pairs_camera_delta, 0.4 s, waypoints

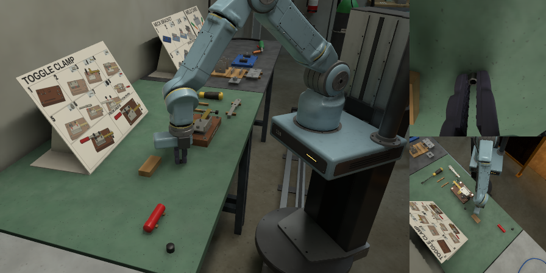R -65 65 906, -1 87 49, 97 -11 21, 9. Base. Camera 1363, 1 -87 -49

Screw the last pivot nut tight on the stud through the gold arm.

position x=+2 y=-39 z=-12 rotation rx=+0.0 ry=-3.5 rz=-2.0 grip=-9 | base forward=+0 left=+0 turn_left=+0.0
